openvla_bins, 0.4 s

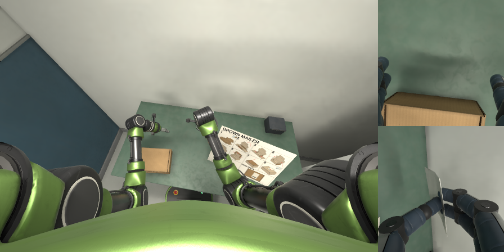R 78 -63 831, 8 -39 92, 3 -92 -39, 0, tips 0 -6 143, 12 5 146, -12 5 146. L -216 29 912, -8 17 98, 99 10 6, 126, tips 0 75 145, 12 -74 147, -12 -74 147. Base. Head 0 62. Camera 981, 0 -47 -88

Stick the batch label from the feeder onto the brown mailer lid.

81 182 131 127 127 125 0 128 128 128 128 128 128 128 128 128 128 128 128 128 128 128 255 128 128 128 128 128 128 128 128 128 128 128 128 128 128
